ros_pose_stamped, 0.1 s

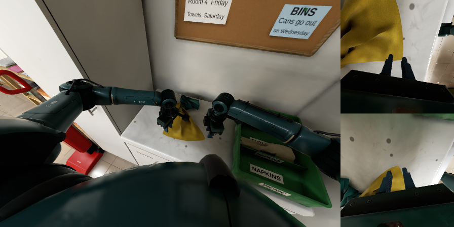R 463 -64 74, 3 -1 -100, -96 -27 -3, 29. L 438 144 56, 2 2 -100, -95 33 -1, 24. Base. Camera 103 24 580, 62 20 -75, 31 -95 0
right_pose: {position: {x: 0.4634, y: -0.0643, z: 0.0737}, orientation: {x: -0.797, y: 0.604, z: -0.014, w: 0.007}}
right_gripper: {position: 0.0288}
left_pose: {position: {x: 0.4381, y: 0.1438, z: 0.0558}, orientation: {x: -0.581, y: 0.814, z: 0.003, w: 0.012}}
left_gripper: {position: 0.0238}
base: {forward: 0.0000, left: 0.0000, turn_left: 0.000}

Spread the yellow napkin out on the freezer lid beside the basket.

right_pose: {position: {x: 0.4646, y: -0.0513, z: 0.0577}, orientation: {x: -0.825, y: 0.565, z: -0.008, w: 0.000}}
right_gripper: {position: 0.0263}
left_pose: {position: {x: 0.4386, y: 0.1557, z: 0.0498}, orientation: {x: -0.646, y: 0.763, z: -0.002, w: 0.001}}
base: {forward: 0.0000, left: -0.0001, turn_left: 0.000}
